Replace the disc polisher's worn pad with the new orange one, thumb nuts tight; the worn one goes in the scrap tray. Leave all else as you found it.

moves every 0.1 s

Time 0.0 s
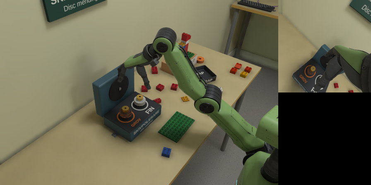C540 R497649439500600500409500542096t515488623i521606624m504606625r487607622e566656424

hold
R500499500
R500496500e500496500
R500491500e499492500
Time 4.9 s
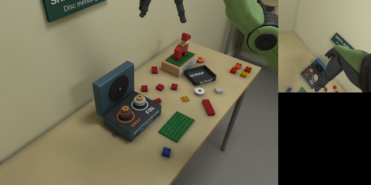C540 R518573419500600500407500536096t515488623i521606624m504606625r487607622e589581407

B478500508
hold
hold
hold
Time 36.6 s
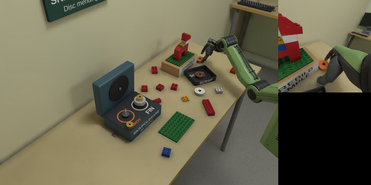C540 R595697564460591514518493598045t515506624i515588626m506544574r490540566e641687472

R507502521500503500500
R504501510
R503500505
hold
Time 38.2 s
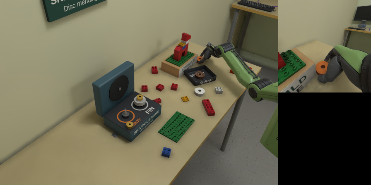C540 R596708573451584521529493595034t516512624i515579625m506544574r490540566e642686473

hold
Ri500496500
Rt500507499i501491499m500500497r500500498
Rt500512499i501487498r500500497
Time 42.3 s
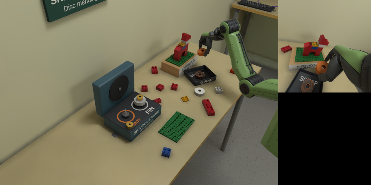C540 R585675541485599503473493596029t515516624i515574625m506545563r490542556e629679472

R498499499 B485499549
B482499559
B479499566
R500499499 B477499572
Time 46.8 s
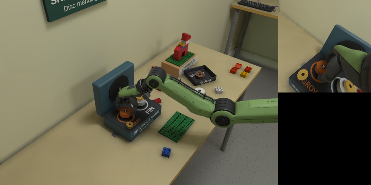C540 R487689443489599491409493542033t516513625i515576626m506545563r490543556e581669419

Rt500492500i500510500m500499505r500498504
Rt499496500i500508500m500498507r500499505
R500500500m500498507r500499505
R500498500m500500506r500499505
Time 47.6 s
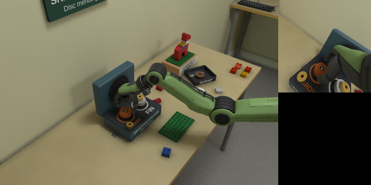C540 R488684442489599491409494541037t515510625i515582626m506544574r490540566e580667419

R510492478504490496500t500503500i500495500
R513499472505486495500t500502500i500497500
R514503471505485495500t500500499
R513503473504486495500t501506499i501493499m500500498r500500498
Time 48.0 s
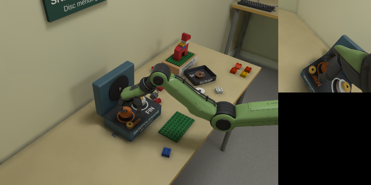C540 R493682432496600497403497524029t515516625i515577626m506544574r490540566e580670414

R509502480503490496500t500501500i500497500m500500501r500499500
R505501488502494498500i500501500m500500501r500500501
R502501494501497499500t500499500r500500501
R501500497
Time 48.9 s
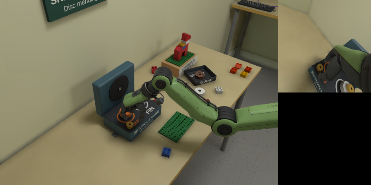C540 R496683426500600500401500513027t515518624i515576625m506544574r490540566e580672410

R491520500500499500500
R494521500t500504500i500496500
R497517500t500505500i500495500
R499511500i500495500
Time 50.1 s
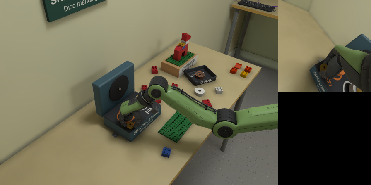C540 R492693426500600500401500512014t515525624i515565625m506544573r490540565e581674410

R500487500t501514496i502487496m500500497r500500497
R499477501t501515496i502487496m500500497r500500497
R499472502500501500500m500500497r500500497
R497475510500503500500i502486496m500500497r500500497
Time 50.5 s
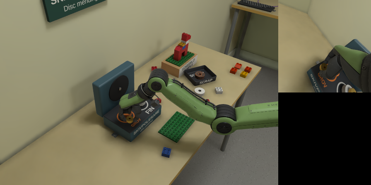C540 R492684427500600500401500513013t515526624i516565625m507544569r490540561e579670411

R494483520500506500500m500500497r500500497
R491491529500508500500
R490497533500508500500t501514497m500500497r500501497
R492500527500506500500
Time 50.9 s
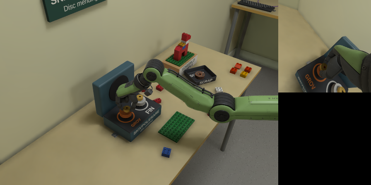C540 R488681439501600500403501524013t515526624i516565625m507544566r490541558e578660417

R495501518500504501500m500500497
R498501509r500501499
hold
R500499501500500500500m500501499r500501499
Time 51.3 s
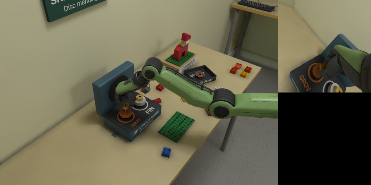C540 R488681442500600500404500526013t515526624i516565625m507544564r490542556e577658419

hold
hold
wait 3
R499502499
R499504498
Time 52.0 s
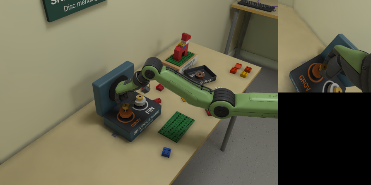C540 R487681442500600500404500526014t515526624i516565625m507545563r490542556e577657419

R499505498
R499506499
R500505500
R500504500t501511497i501490497
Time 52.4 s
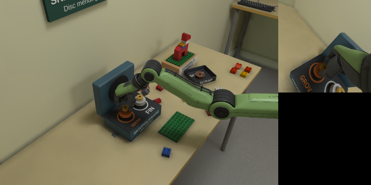C540 R487684442500600500403500526014t515526624i516565625m507545563r490542556e578658419

R500503500t500504499i500497499
Rt500499500i500501500
Rt500498500i500502500
Rt500497500i500503500
Rt500496500i500504500
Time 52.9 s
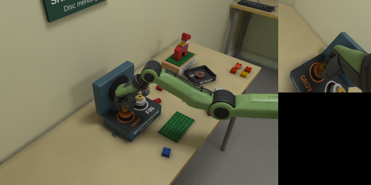C540 R487684442500600500403500526017t515524624i515567625m507545563r490542556e578659419

Rt500492500i500509500m500499505r500499504
Rt500494500m500498507r500499505
Rm500499507r500500506
Ri500502500m500500506r500499506
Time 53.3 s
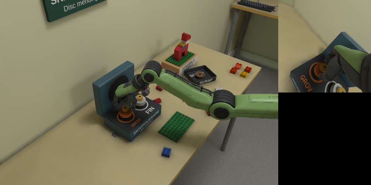C540 R487685442500600500403500526028t515517624i515576625m507543570r490542561e578659419

R502500501
R513500505500501500500r500499503
R525501508500502500500m500500501
R528501504500502500500
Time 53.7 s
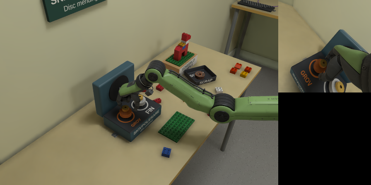C540 R492685444500600500404500528030t515516624i515579625m507543573r490540565e580666420

R525500497
R518500487500498499500i501494500
R510500480500496499500i501494500
R499500479500495499500i502496500
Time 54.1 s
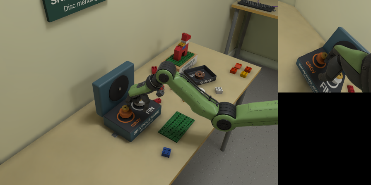C540 R500685441500600500404500527028t515516624i514576625m507543574r490540566e583674418

R489501483500495499500
R481501492
R478501501500499500500i500504501
R481501511500502500500i499508501
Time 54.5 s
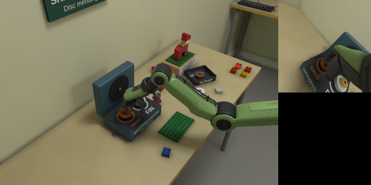C540 R495685436500600500402500522025t515516624i517568625m507543574r490540566e581670416

R487501519500504500500i499511501
R500501524500505500500i498510501
R512501523500505500500
R519500511i498498500
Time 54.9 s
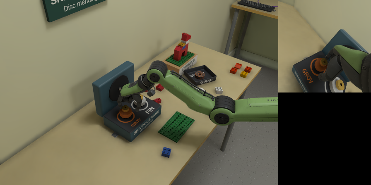C540 R493685443500600500404500527032t515517624i516585626m507543574r490540566e580667419

R521500498i498495499
R516500488500498500500i499493499
R509499481500496500500i501492500
R499499480500495500500i502495500
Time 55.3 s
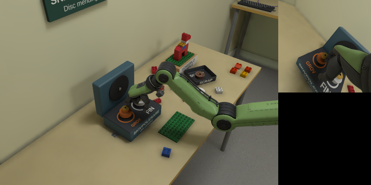C540 R500685441500600500404500526029t515516624i513578625m507543574r490540566e583674418

R489500483500495500500i502498500
R481500492
R478500503500500500500
R476501517500503500500i499506501
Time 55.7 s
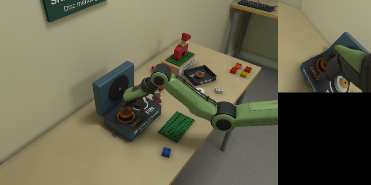C540 R494685436500600500402500522025t515516624i517569624m507543574r490540566e580669416

R477501528500506500500i498509501
R487500526i498508501
R497499513500503501500i499502500
R500499502500501501500i500499500
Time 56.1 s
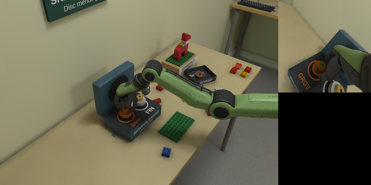C540 R488685444501600500404501527030t515517624i515579626m507543574r490540566e578660420

hold
R499500500
hold
hold
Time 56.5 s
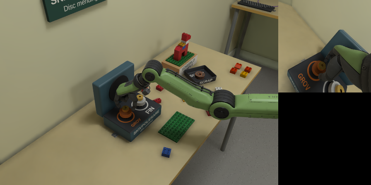C540 R488685444500600500404500528029t515516624i515577626m507543574r490540566e578660420

hold
hold
hold
R508500507500502500500
R517499511500503500500
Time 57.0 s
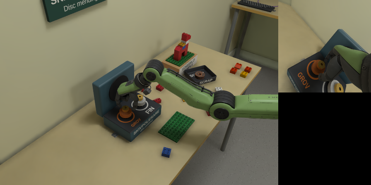C540 R490685446500600500404500529029t515516624i515577626m507543574r490540566e579661420

R527500506500503500500
R532500495500501500500
R525501481500497499500
R511500473500493499500
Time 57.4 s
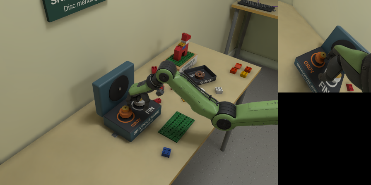C540 R500685444499600500404499530029t515516624i515577626m507543574r490540566e584674419

R496500475500493499500
R487500484500495499500
R480500493
R478501502500500500500i500504500
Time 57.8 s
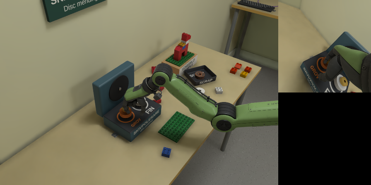C540 R495685436501600500402501522025t515516624i516570625m507543574r490540566e581671416

R481501512500503500500i499508500
R488501520500504500500i498510500
R501501524500505500500i497508500
R512500521500505501500i497502500
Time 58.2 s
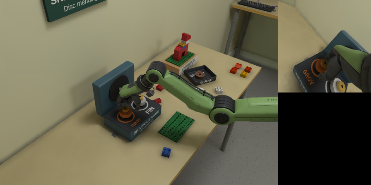C540 R492685443501600500404500527032t515517624i515583625m507543574r490540566e579665418

R519500510i498498500
R521500498500501500500i499496500
R517500488500498499500i500495500
R510500482500496499500i502493500
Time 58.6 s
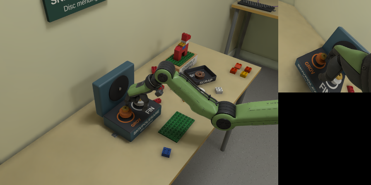C540 R500685442500600500404500527030t515516624i513580625m507543574r490540566e583673419

R499500480500495500500i502494500
R489500482500495500500
R481501491i501500501
R479501502i501503501
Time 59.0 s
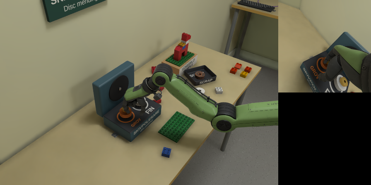C540 R495684436500600500402500522025t515516624i516569625m507543574r490540566e581672416

R482501512500502500500i500506501
R488501519500505500500i499511501
R500501524500506500500i498512501
R510502524500505500500i498505500
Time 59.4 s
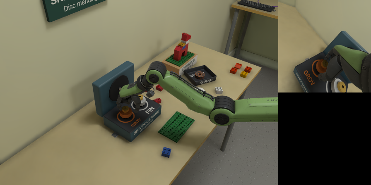C540 R492685442500600500404500527032t515517624i517584626m507543574r490540566e579665418

R508501520500505500500
R499500514i497495499
R488499503500500500500i499496499
R482500493500497500500i500496500
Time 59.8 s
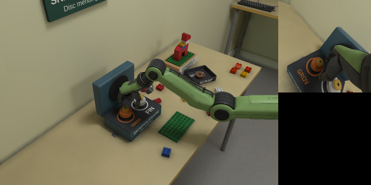C540 R490685446500600500404501529030t515516624i514579625m507543574r490540566e580663421

R487500492
hold
hold
R500500500
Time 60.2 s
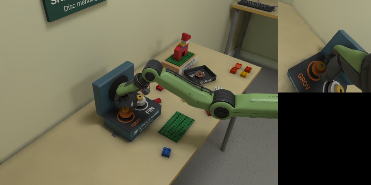C540 R488685444500600500404500528029t515516624i515577626m507543574r490540566e578659420

hold
hold
hold
hold
R500500499502497500500t500504500i500495500
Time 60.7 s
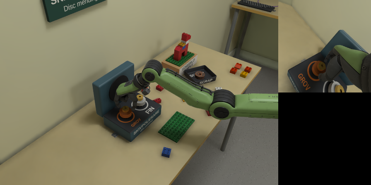C540 R488685444500600500404500527029t515516624i515577626m507543574r490540566e578659420

R499500498504494499500
R499500496506490499500t500501500i500498500
R499500495508487499500t500505499i500494499
R499501494509487499500t500502500i500499500
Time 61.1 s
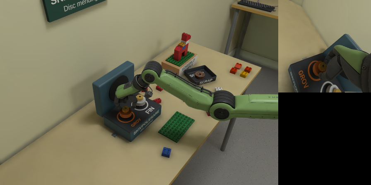C540 R488685443501599510401500512021t515521624i515571625m507543574r490540566e578660419

R499500495508488499500t500503500i500495499
R500500497506491499500i500497500
R500500498504495500500t500504500i500496500
Rt500504500i500497500
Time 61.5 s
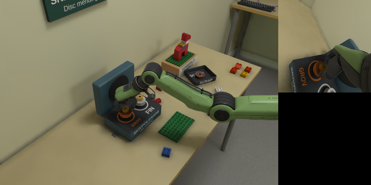C540 R487685442500598518400500501016t515524624i515568625m507543574r490540566e578660418

R500500499500499500500t500504500i500496500
Rt500501500i499500500
R500500500t500505499i501494499
R500500501498503500500t501512497i502487496m500500497r500500497
R500500501495507500500t501517495i503482494
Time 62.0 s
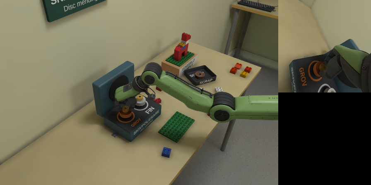C540 R487685442500599517400500502013t515526624i515566625m507543573r490540565e578660418

R500500501493510500500m500500497r500500497
R500499502491513501500t502518495i502483495m500500497r500500497
R501499502490515502500m500500497
R501500502490515502500i503483495m500500497r500500497
